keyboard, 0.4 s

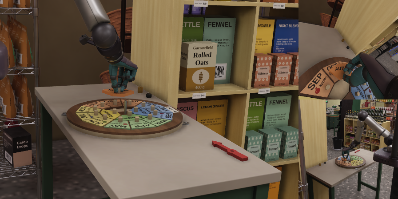R -86 353 1442, -2 99 13, 52 -10 85, 6, tips 16 31 124, 23 52 125, 7 51 125, -10 43 56, -22 42 51. Base. Camera 437, 1 26 97, 100 -5 0

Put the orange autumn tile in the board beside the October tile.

> d7 f20 s26 i1 q5 j1 x6
